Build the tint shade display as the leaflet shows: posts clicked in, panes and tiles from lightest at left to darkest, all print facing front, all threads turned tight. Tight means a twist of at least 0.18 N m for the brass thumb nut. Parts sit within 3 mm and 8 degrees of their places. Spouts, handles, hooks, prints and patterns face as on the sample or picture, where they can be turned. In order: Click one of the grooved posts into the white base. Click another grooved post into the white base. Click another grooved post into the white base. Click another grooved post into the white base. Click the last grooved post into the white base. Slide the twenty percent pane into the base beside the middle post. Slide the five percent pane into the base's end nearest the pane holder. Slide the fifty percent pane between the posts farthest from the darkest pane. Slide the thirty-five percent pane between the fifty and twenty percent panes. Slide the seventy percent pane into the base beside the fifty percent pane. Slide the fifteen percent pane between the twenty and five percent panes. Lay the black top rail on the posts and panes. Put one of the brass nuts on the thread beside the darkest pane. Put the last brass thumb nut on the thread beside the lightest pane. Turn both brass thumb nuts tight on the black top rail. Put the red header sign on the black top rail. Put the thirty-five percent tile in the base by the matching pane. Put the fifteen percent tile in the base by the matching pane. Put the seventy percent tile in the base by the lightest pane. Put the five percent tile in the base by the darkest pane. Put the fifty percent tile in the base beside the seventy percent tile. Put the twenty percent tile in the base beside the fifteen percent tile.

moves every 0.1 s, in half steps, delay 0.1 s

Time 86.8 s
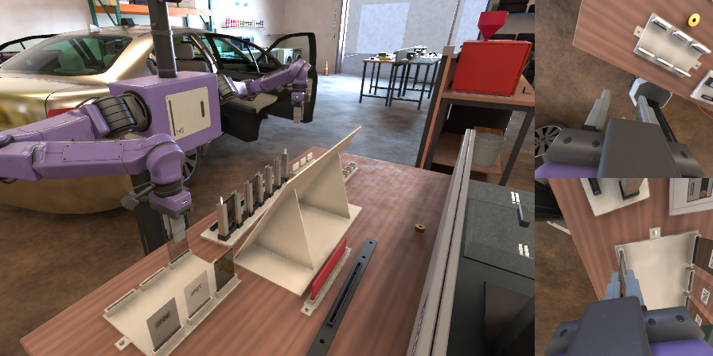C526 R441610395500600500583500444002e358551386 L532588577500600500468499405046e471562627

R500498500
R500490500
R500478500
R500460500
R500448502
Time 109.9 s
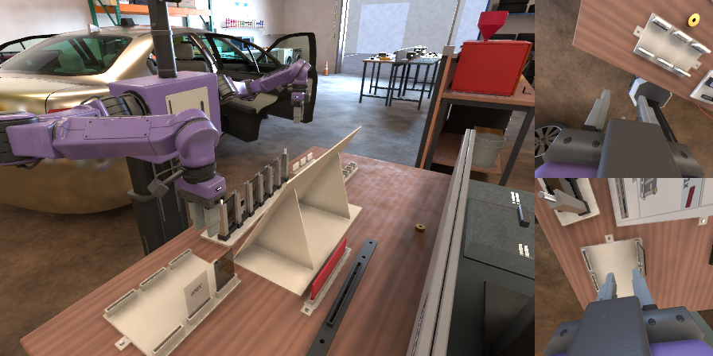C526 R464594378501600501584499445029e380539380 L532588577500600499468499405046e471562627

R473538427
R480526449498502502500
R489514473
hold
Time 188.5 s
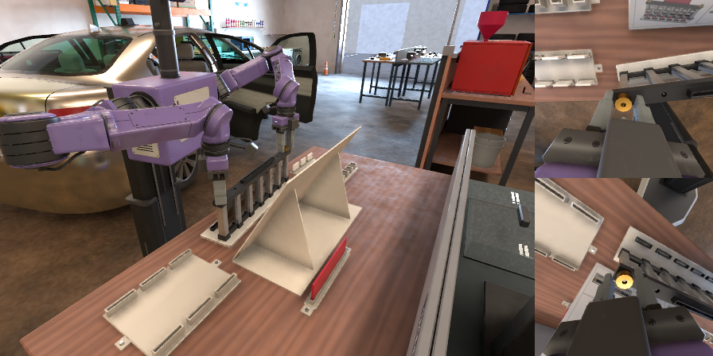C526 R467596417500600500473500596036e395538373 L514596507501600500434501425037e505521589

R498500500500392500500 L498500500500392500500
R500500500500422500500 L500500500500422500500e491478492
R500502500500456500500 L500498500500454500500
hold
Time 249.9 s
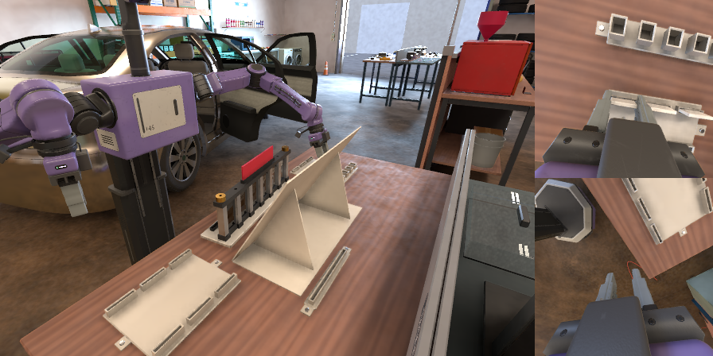C526 R397581382500600500553500416029e321556400 L561625549531593480444500417041e483542609

L498458500
L498444500
L494434499
L488428497
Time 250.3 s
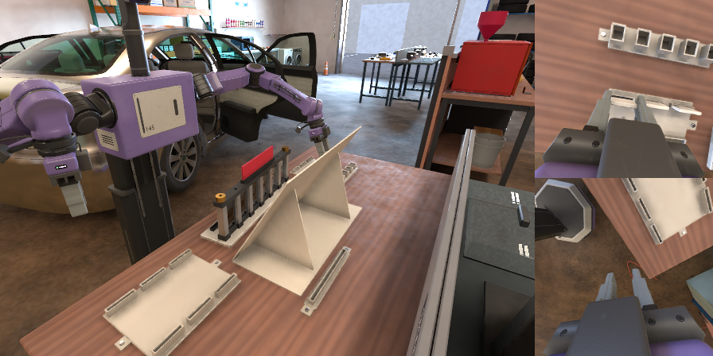C526 R397581382500600500553500415029e321556400 L561616549531593480444500417041e482541611

L469426493
L447424489500498500500
L422420483
L405416477
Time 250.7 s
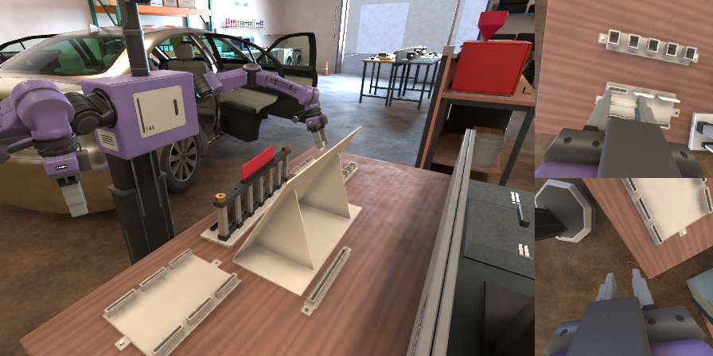C526 R398581382500600500553500416029e321556400 L554604547531593480445500417041e477543617

L392416470
L389422464500498502500
L388432449
L389446435500496502500
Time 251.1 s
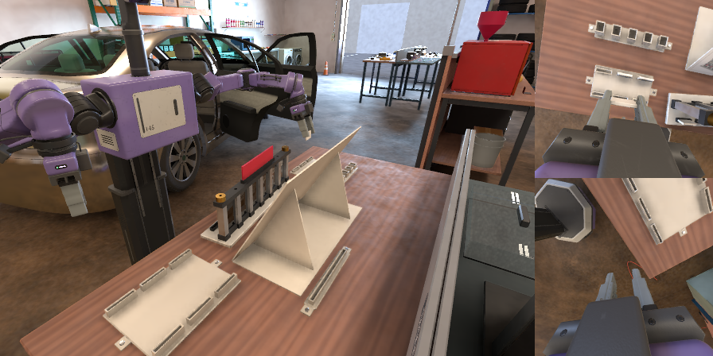C526 R397581382500600500553500415029e321556400 L536591542532593480446500416041e472548621

L392462421
L393478409
L397488400500498502500e539434453
L400496394
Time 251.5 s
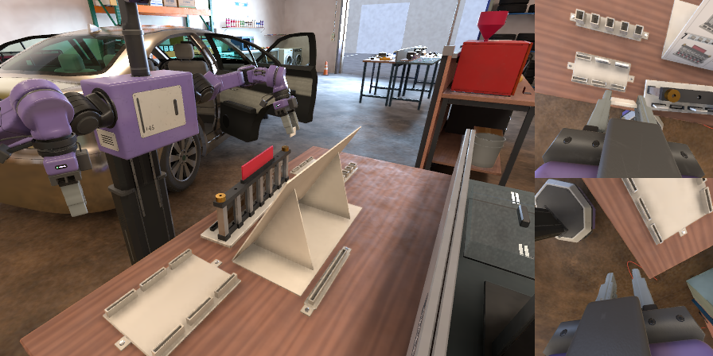C526 R397581382500600500553500416029e321556400 L519585528532593481447500415041e475540618

L402502393500498502500
L402504393
L402502393500498500500e541408394
L402500393e534412382
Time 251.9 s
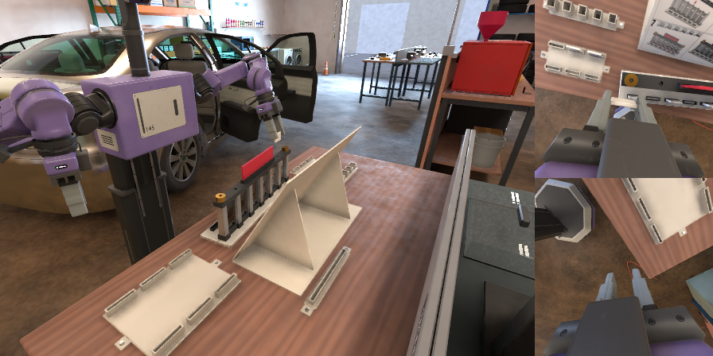C526 R398581382500600500553500416029e321556400 L504585510532593481449501414041e483525604

L402502393498498502500e526418373
L402502393e515424366
L401502392e506432360
L401500391e494440356
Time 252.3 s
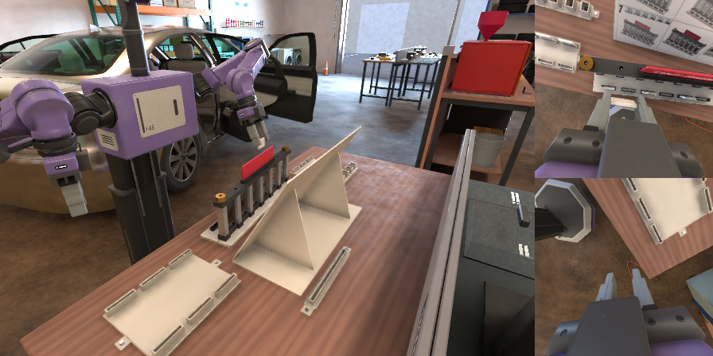C526 R397581382500600500553500415029e321556400 L491585495533593482450501414041e486515588

L401502391500498502500e483448351
L401504391e473458351
L405510389e464472353
L410518388498498502500e462486357
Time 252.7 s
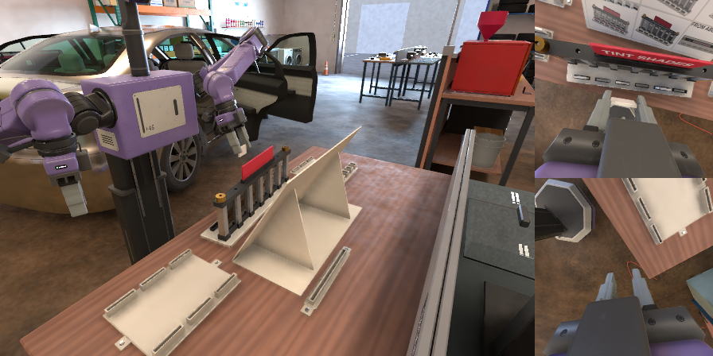C526 R397581382500600500553500416029e321556400 L473585475533593483451501413041e483504558

L422536387498498502500e461506359
L434552388498498502500e462524363
L452574389498498502500e465544370
L466586392e467560378
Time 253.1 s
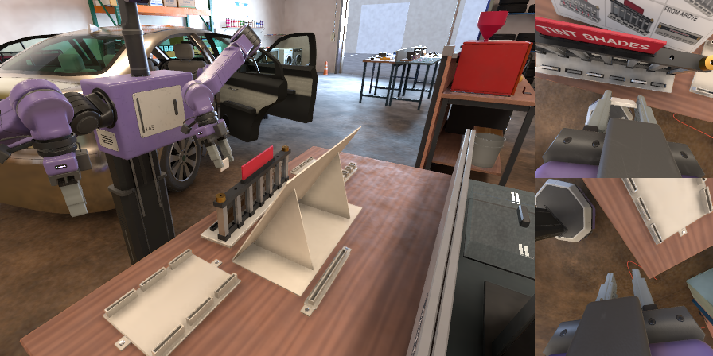C526 R397581382500600500553500415029e321556400 L463591459533593483452501412041e478505540

L475598396498498502500e469572387
L483602400e469580397
L485598409498498502500e469582409
L489586420e469578426
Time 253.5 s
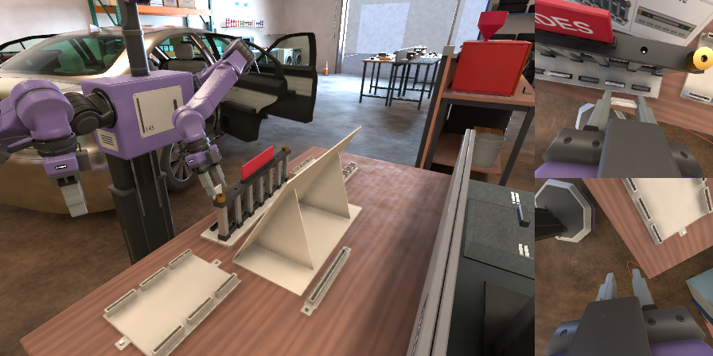C526 R397581382500600500553500416029e321556400 L460606442533593483453501412041e473515521

L491566439e475562447
L492546459e481544465
L494526478e490524481
Le496512491
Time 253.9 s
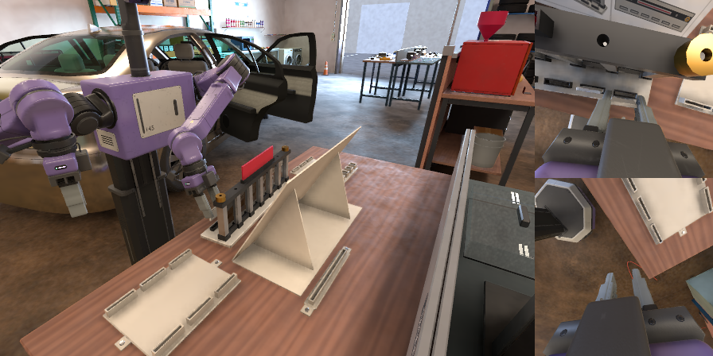C526 R397581382500600500553500416029e321556400 L458617432533593483454500411041e468527510

hold
hold
hold
L505502495
L510506494502498500500
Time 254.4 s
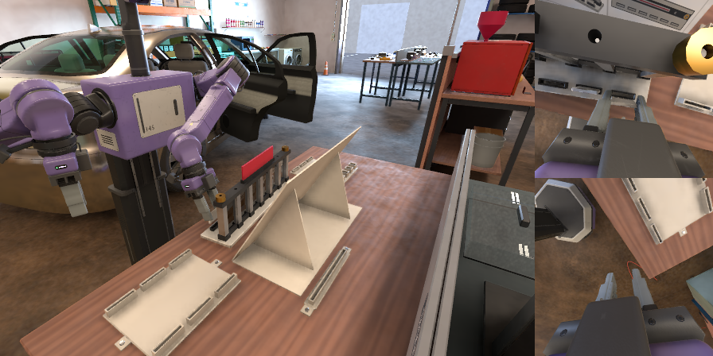C526 R397581382500600500553500416029e321556400 L458618431533593483454500411041e468527510

L510508494
L505512497
L502514498500500498500
L500516500
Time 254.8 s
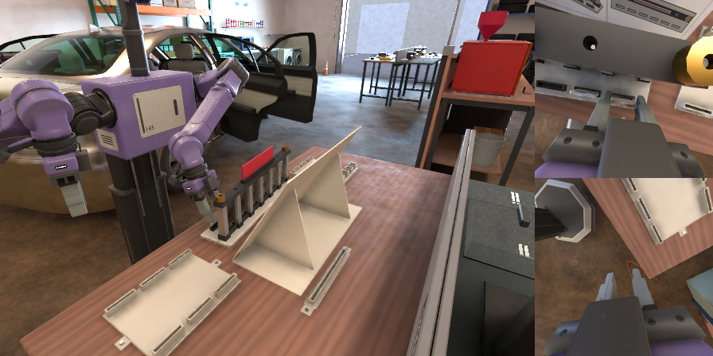C526 R397581382500600500553500415029e321556400 L459619430533593484454500411041e468529509

L500520500498500500500
L498522502
L498518502498502502500
L498518502
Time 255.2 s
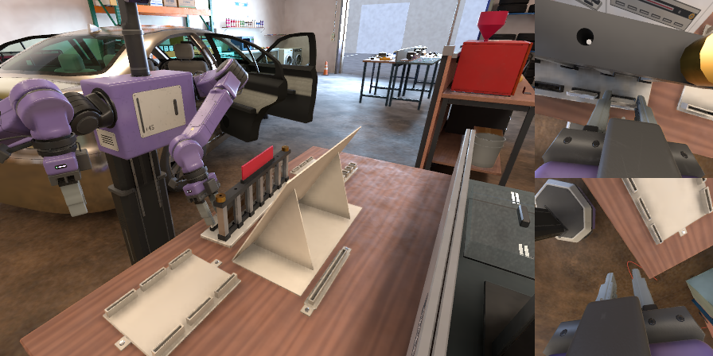C526 R397580382500600500553500416029e321556400 L460621430533593483454500411041e467530508

hold
L498508500502500502500
L498502500
hold
